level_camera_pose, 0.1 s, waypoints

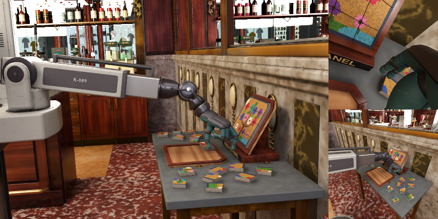R 191 340 1218, 2 100 1, 95 -2 -32, 71, tips 15 4 122, 24 90 123, 6 90 123, -9 31 78, -18 32 69. Base. Camera 410, -1 16 99, 100 4 0
R548585555502600501595498468071t500500500i500500500m500500500r500500500l500500500 B500500500

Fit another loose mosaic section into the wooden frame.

R551585533501600500585500448071t501500500i500499500l500500501
